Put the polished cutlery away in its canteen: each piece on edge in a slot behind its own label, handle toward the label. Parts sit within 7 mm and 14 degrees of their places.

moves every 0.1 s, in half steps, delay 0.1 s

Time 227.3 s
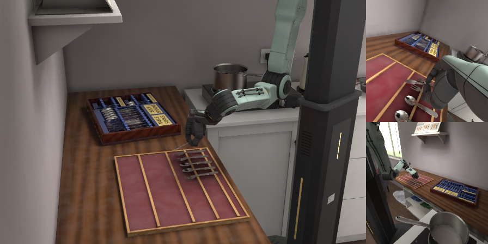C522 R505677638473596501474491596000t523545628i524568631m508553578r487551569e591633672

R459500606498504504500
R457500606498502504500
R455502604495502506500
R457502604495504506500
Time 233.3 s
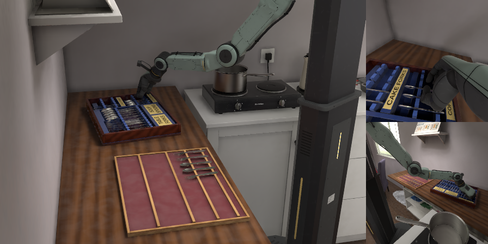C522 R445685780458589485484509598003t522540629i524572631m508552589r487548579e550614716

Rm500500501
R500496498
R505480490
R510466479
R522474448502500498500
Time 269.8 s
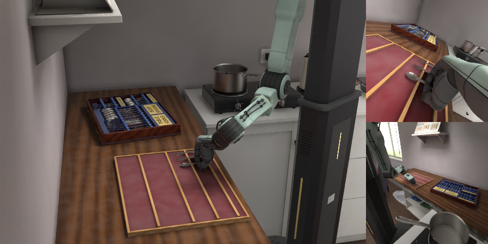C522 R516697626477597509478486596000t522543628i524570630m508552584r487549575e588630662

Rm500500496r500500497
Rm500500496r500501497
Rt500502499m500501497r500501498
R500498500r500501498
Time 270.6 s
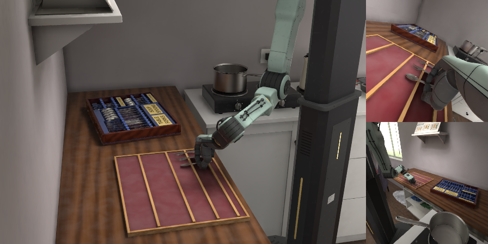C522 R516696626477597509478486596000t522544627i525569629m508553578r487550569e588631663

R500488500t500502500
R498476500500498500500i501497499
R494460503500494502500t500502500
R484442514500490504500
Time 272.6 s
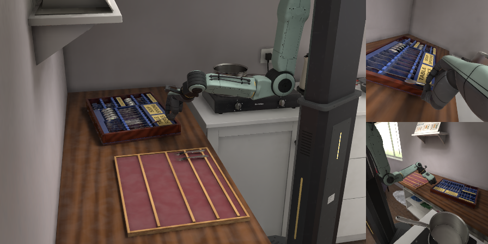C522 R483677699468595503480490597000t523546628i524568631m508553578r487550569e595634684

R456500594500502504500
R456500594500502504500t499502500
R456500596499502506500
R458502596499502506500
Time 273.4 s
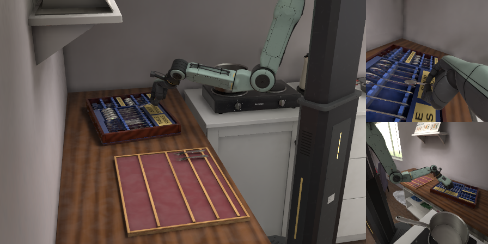C522 R464678741463593500482492598000t522545628i524568631m508553578r487550569e577631692

R456500594499502506500
R456500594498502504500
R458500596498502504500
R458500596499502506500
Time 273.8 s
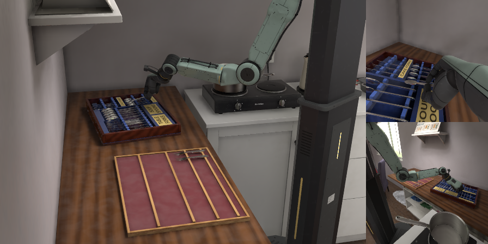C522 R454678762461592499483494598000t522545628i524568631m508553578r487550569e564625702

R456500594499502506500
R458498592498502504500
R461500586498500504500
R471512561500500504500
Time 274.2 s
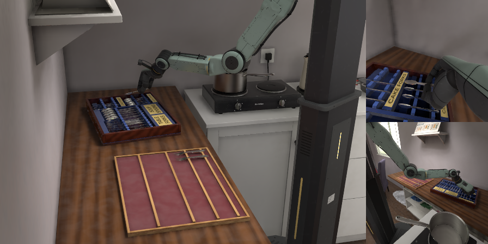C522 R445678783458591498484495599000t522545628i524568631m508553578r487550569e551615715

R484522537
R493516513
hold
R500500498
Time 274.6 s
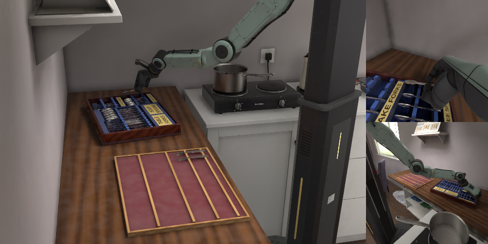C522 R442681790457590497484495599000t522545628i524568631m508553578r487550569e547610719

hold
R500502502
R500510502500502502500
R500520502
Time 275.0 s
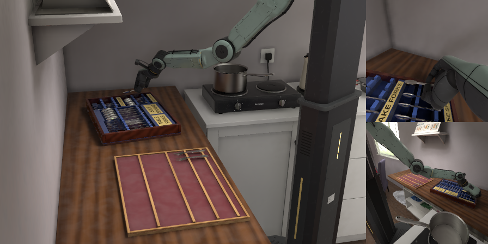C522 R442681790456590498484495599000t522545628i524568631m508553578r487550569e546610719

R500524500
R502524500t500501500
R502520500i500499499
R500512500t500499500i500501500
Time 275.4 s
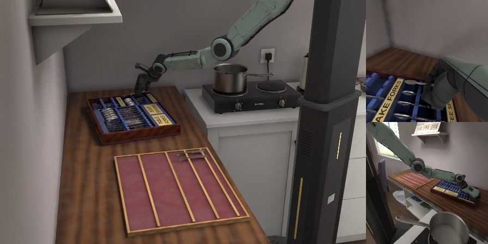C522 R442687790456590498485495599000t522545628i524568631m508553578r487550569e544608721

hold
R500500500t500499500i500501500
R500500502t500498500i500501500
R500500504t500497500i500503500
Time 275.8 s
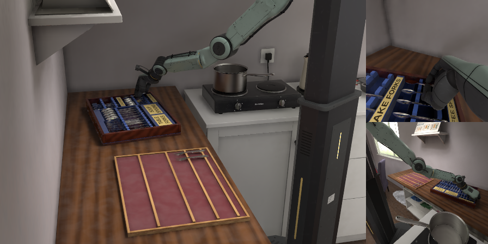C522 R442688790456590498485495599000t522544628i524570631m508553578r487550569e544607721

R500500504
R500500504
R500500504
R498498504i499501500
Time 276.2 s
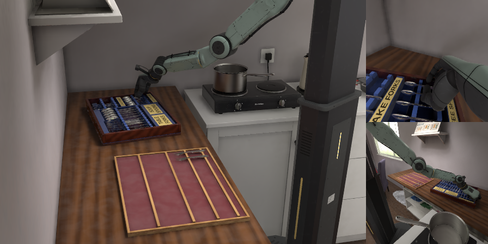C522 R442687791456590498485494599002t522542628i524572631m508553578r487550569e543606722

R497496506
R497492506
R499488506
R500484504m500499505r500499505
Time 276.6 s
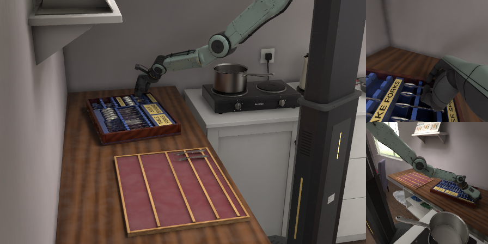C522 R441686792456590498485495599002t522541628i524572631m508553578r487550569e543606722

R500488500m500499508r500499507
Rt500499500m500499509r500499507
Rm500500506r500499506
hold
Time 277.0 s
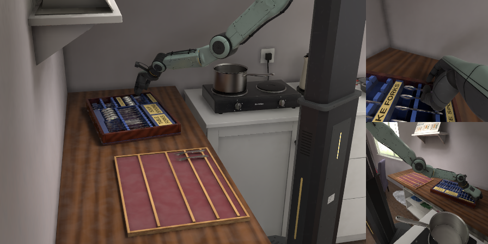C522 R441684792456590498485495599002t522541628i524573631m508552586r487549576e544607722

R500498500m500501502
R503484492
R510470479
R521478456500500498500m500500501
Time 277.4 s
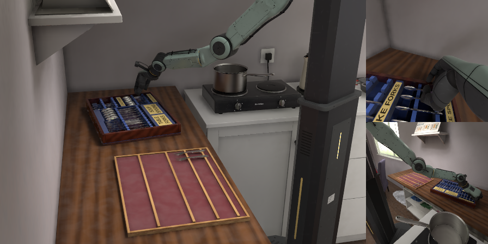C522 R442682791456590498485495599003t522540628i524573631m508553589r487548579e547610719

R529492437502500496500
R534500425
R539502416502498496500
R542502408
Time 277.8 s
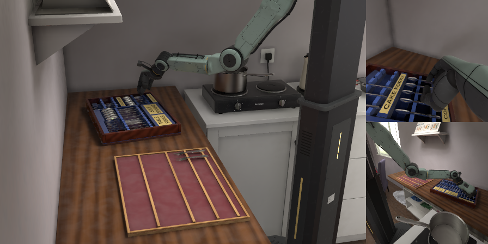C522 R448680777458591499485493599003t522540628i524573631m508553589r487548579e559621707

R544502404500498496500
R544502404500500496500
R544502406503500494500
R544504404503498494500
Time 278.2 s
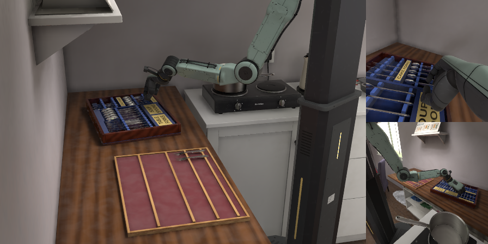C522 R458680756460592501484492598003t522540628i524573631m508553589r487548579e572629696

R542504404500498496500
R542504404500498496500
R544502406502498496500
R544504406503498494500
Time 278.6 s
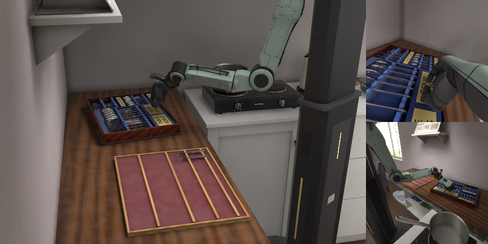C522 R467680737463593502483491598003t522540628i524573631m508553589r487548579e582632690

R542504404
R542504404500500496500t500499500i500501500
R544504406501498494500
R544504406501498494500
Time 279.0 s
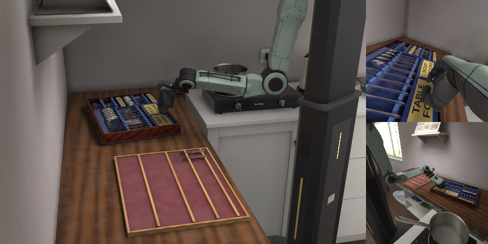C522 R478681714466594504482489598004t522540628i524573631m508553589r487548579e594634685

R542504404500498496500
R542504404502498496500
R544506404501500494500
R542506404501500494500
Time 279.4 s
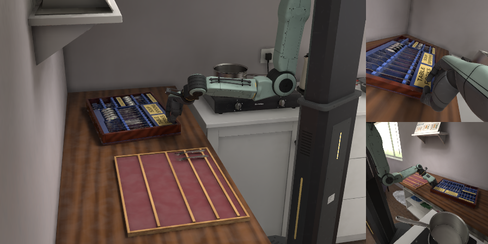C522 R488681693468595506481487597004t522540628i524574631m508553589r487548579e599634684

R542504404501498494500
R542504404501498494500
R542506404501498494500
R542506404501498494500t500499500
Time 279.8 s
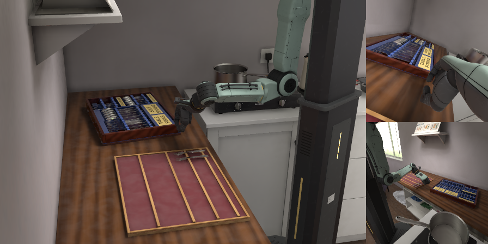C522 R498682672471596507480486597004t522540628i524574631m508553589r487548579e598634682

R542506404501500494500
R542506404501500494500
R540508404501498494500
R537514415
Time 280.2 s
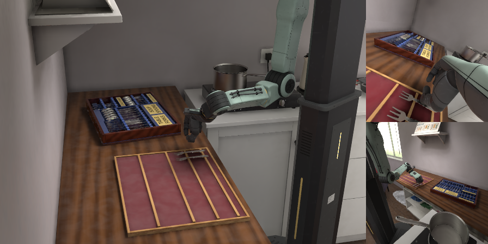C522 R507683653474596509480486597005t522539628i524574631m508553589r487548579e595634678

R529524437500500496500
R518530460
R508528483
R500518496
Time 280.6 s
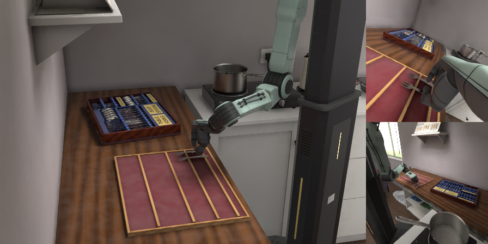C522 R514688639476596510479485597005t522539628i524574631m508553589r487548579e592633671

R500508500
R500502500
hold
hold
R498512500
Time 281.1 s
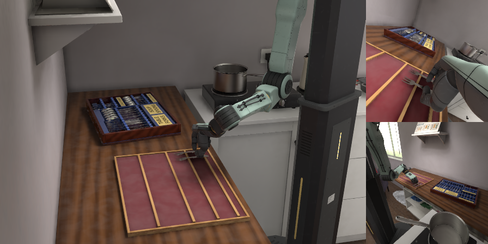C522 R514690638476597509479485597005t522539628i524574631m508553589r487548579e592633671

R498524500502498498500t500501500i500499500
R498524500
R500520500i500498500
R500516500t500501500i500498499
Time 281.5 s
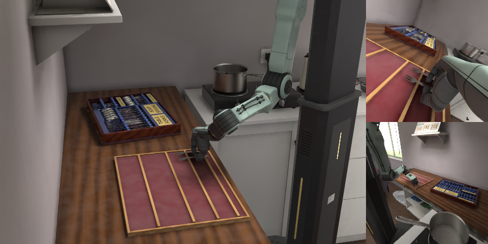C522 R513695638477597510478484596004t522539628i524573631m508553589r487548579e591632670

R500512500t501503499i501496498m500500496r500500497
Rt500499500i500499500m499500500r500500501
Rt500500501i500501501m500500501r500500501
Rt500500501i500500501
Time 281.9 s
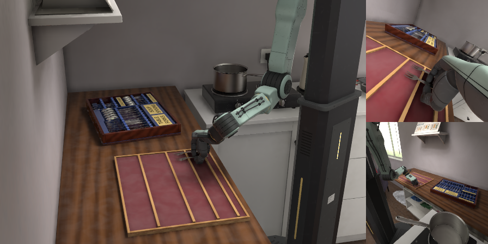C522 R513697638477597510478485596002t522540628i524570630m508553588r487548579e591632670

Rt500504501i500496501m500500501
Rt500505500i500495500
Rt500505500i501495500
Rt500501499i500498498
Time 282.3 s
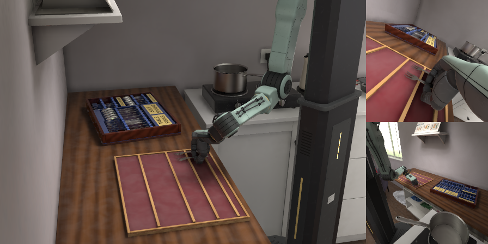C522 R513697638477597510478485596000t522543629i525568632m508552589r487548580e591632670

Rt500502498i501497497m500500497r500500497
Rm500500496r500500496
Rt501504498i501496498
Ri500497499m500500496r500500497
Rm500500496r500500497
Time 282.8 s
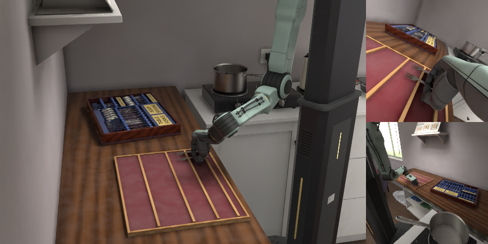C522 R513697638477597510478485596000t522543628i525568630m508553586r487548576e591632670

hold
Rm500500496r500500497
R500500500t500503499m500500496r500501497
R500498500
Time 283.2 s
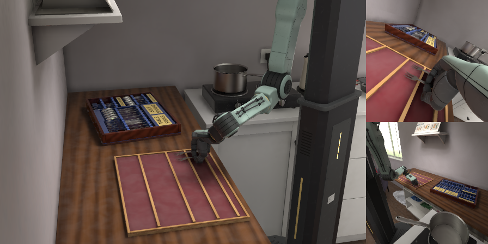C522 R513697638477597510478485596000t523543628i525568630m508553581r487549572e591632670

R500496500m500501497r500501498
R500494500
R500492500m500501499r499501499
R500488500
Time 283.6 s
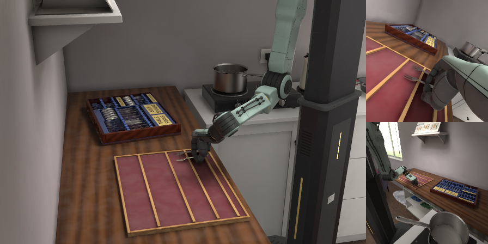C522 R513696638477597510478485596000t522544628i525567630m508554577r487550570e591632670

R500474502
R497458506
R487436513498498502500
R475418524498496504500
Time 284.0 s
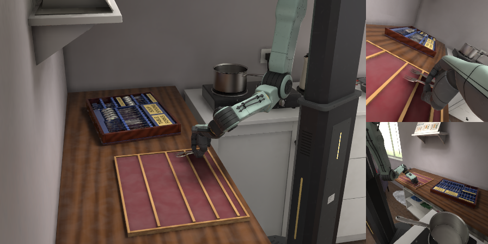C522 R513688639477597510477485596000t522544628i525567630m508554577r486550569e592633672

R463418542
R455428560500502502500
R448440571500504502500
R444450575500506504500
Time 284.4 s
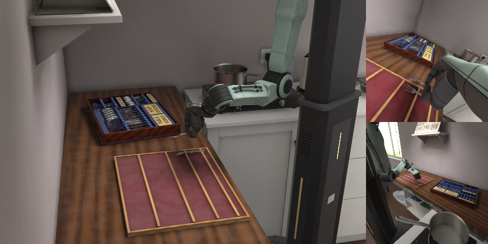C522 R504671650475597508477487596000t522545628i525567630m508554577r486550569e591633675

R442458576500504504500
R439460578500502504500
R437460578499502506500
R435462578499502506500
